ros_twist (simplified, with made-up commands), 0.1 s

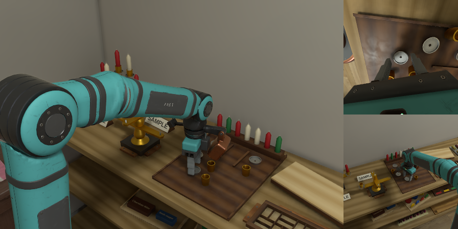R 623 90 34, 0 0 -100, 91 41 0, 53. Camera -80 -537 782, 60 62 -51, 71 -70 -2

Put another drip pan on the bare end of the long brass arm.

twist: {linear: {x: 0.000, y: -0.002, z: -0.023}, angular: {x: 0.00, y: 0.00, z: 0.00}}
gripper: {position: 0.053}
